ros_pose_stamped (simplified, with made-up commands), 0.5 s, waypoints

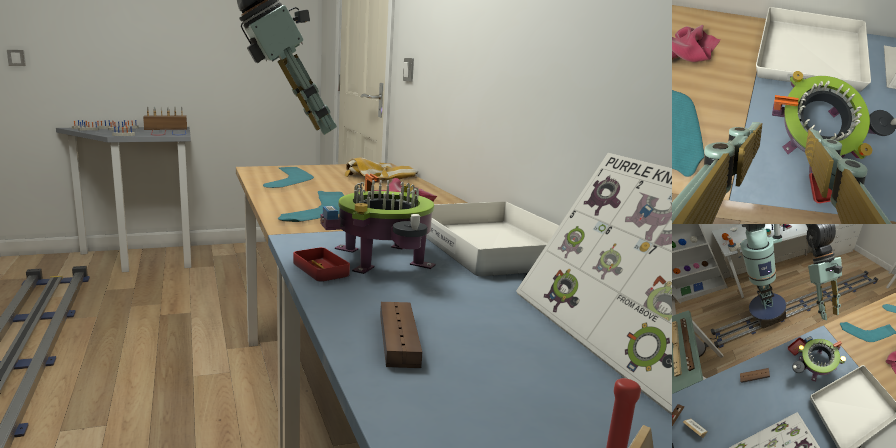R 993 27 1050, 51 0 -86, 0 -100 0, 60. Camera 707 -1201 1177, 25 93 -28, 97 -25 2
pose: {position: {x: 0.9934, y: 0.0266, z: 1.0502}, orientation: {x: -0.964, y: 0.001, z: -0.265, w: 0.001}}
gripper: {position: 0.0599}

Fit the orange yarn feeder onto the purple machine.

pose: {position: {x: 0.9830, y: 0.0264, z: 1.0523}, orientation: {x: -0.967, y: -0.003, z: -0.253, w: 0.001}}
